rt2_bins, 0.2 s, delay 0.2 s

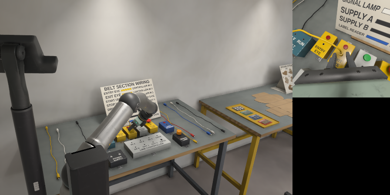R 512 -473 60, 51 35 -78, 56 -83 1, 30. Base. Camera -748 166 882, 79 -47 -39, -50 -87 3

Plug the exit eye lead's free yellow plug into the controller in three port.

0 126 127 133 128 128 128 172 128 128 128
